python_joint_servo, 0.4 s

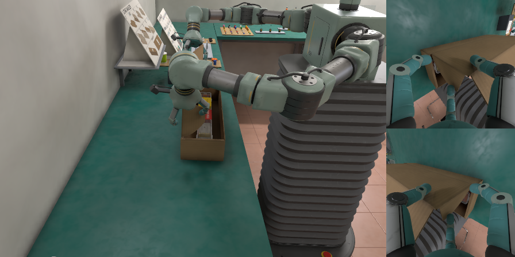R joints 83 50 -81 77 -88 90 -69, 569 -236 993, 2 61 -79, -42 -71 -56, 86, tips 0 -51 146, 43 25 146, -46 26 146. L joints 79 51 -74 76 -93 95 -71, 566 254 994, 2 -61 -79, 43 -71 56, 86, tips 0 51 146, 43 -25 146, -45 -25 146. Torso joints 371. Base. Camera 517 1128 1436, 2 -86 -50, -100 -4 2
right.servo_j([1.452, 0.871, -1.405, 1.341, -1.536, 1.570, -1.200])
right.gripper.move(0.086)
right.move_thumb(0.000, -0.051, 0.146)
right.move_index(0.043, 0.025, 0.146)
right.move_middle(-0.046, 0.026, 0.146)
left.servo_j([1.387, 0.889, -1.286, 1.325, -1.623, 1.660, -1.238])
left.gripper.move(0.086)
left.move_thumb(0.000, 0.051, 0.146)
left.move_index(0.043, -0.025, 0.146)
left.move_middle(-0.045, -0.025, 0.146)
torso.move(0.371)
base.move(0.000, 0.000, 0.000)

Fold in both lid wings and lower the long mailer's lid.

right.servo_j([1.450, 0.871, -1.404, 1.341, -1.535, 1.567, -1.196])
right.gripper.move(0.084)
right.move_index(0.043, 0.025, 0.147)
right.move_middle(-0.043, 0.023, 0.147)
left.servo_j([1.387, 0.885, -1.286, 1.316, -1.623, 1.660, -1.240])
left.gripper.move(0.084)
left.move_thumb(0.000, 0.051, 0.147)
left.move_middle(-0.042, -0.024, 0.147)
